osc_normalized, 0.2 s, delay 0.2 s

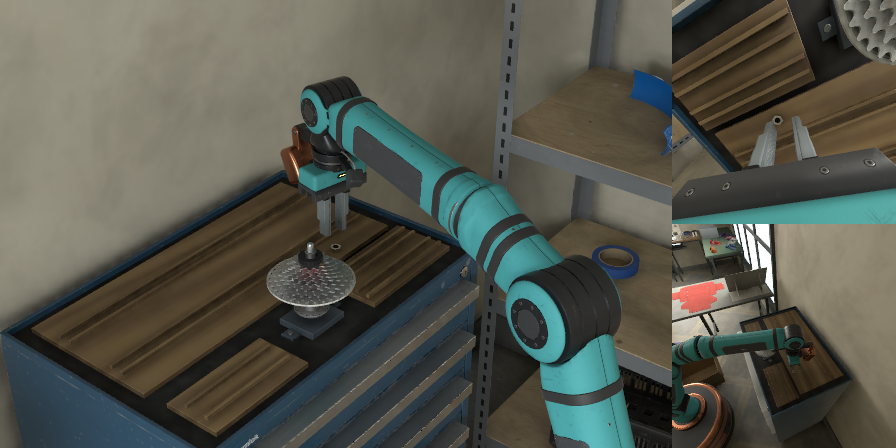R 658 -523 72, 0 1 -100, 59 81 1, 23. Camera 216 1048 1073, 23 -82 -52, -96 -26 -1

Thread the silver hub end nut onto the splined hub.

[0.003, -0.004, -0.031, 0.008, 0.004, 0.076, 0.58]
